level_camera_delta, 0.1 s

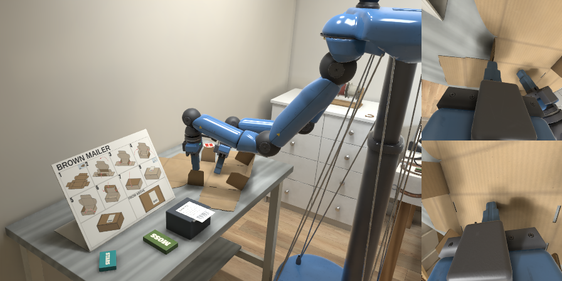R 53 772 1538, -28 91 -30, 11 34 94, 0. L -42 697 1421, 9 99 6, 20 -8 98, 0. Base. Camera 1590, 1 38 93, 100 -3 0

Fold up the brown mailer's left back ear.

R501514499500500499500 L487514509490501486530 B500500500
